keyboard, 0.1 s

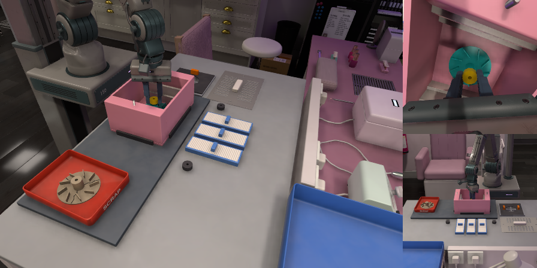R -126 459 689, 0 100 0, -100 0 -6, 25. Base. Camera 1399, 3 65 76, 100 -5 0

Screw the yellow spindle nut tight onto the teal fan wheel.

> e11 x25
